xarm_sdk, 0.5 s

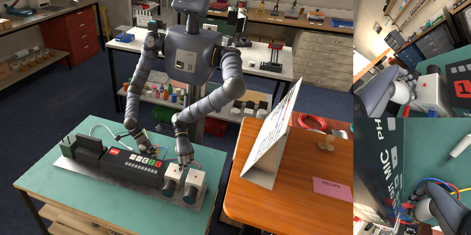R 524 28 48, 34 94 -4, -11 0 -99, 6, tips 14 33 125, 24 53 126, 7 55 126, -10 43 56, -22 41 51. L 565 208 120, 28 21 -94, -74 -57 -35, 15, tips 15 -32 124, 24 -62 125, 6 -62 125, -10 -40 66, -21 -40 60. Base. Camera 1264 497 979, -72 -34 -60, -45 89 4
right.set_servo_cartesian([523.5, 27.8, 47.7, -92.1, 6.1, -20.3])
right.set_gripper_position(54)
right.move_thumb(13.5, 33.2, 125.0)
right.move_index(23.7, 53.3, 125.8)
right.move_middle(7.1, 55.4, 125.6)
right.move_ring(-9.9, 43.1, 55.6)
right.move_little(-21.6, 41.5, 50.6)
left.set_servo_cartesian([564.7, 207.7, 119.7, -159.7, -0.4, -52.4])
left.set_gripper_position(130)
left.move_thumb(14.8, -32.4, 124.1)
left.move_index(23.6, -61.9, 125.5)
left.move_middle(6.0, -62.2, 125.3)
left.move_ring(-9.7, -40.2, 65.8)
left.move_little(-21.1, -39.5, 59.7)
base.move(0.0, 0.0, 0.0)

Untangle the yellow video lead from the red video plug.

right.set_servo_cartesian([530.4, 27.3, 45.9, -92.3, 4.7, -21.3])
right.set_gripper_position(0)
right.move_thumb(17.6, 60.7, 114.1)
right.move_index(20.1, 39.9, 119.9)
right.move_middle(5.2, 43.3, 119.4)
right.move_ring(-10.0, 43.4, 55.4)
right.move_little(-20.9, 40.7, 51.1)
left.set_servo_cartesian([564.4, 209.0, 108.7, -160.0, 0.0, -52.4])
left.set_gripper_position(290)
left.move_thumb(15.8, -14.3, 126.5)
left.move_index(23.6, -62.0, 125.5)
left.move_middle(6.4, -61.9, 125.2)
left.move_ring(-9.7, -40.0, 65.3)
left.move_little(-20.9, -39.5, 59.9)
